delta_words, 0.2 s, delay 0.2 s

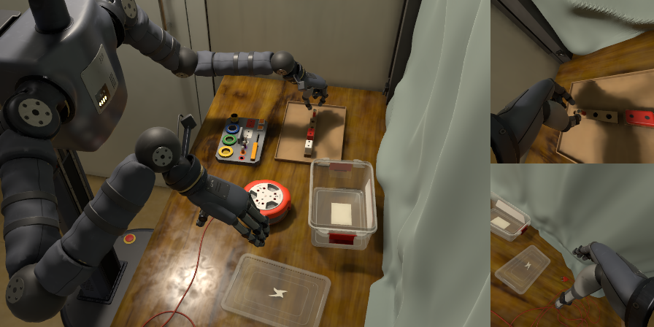R -52 740 561, 0 100 0, 98 0 -19, 96, tips 15 -12 123, 21 106 124, 4 106 125, -13 107 122, -28 104 102. L 196 1062 1299, 6 100 2, -93 6 -35, 11, tips 15 -28 124, 15 -66 125, 6 -43 74, -10 -40 66, -21 -39 60. Base. Camera 1123, -3 72 70, 100 4 0

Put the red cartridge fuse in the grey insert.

R right 0 L down 16 near 1 close 1t500499500i500501500m500500500r500500500l500500500 B500500500
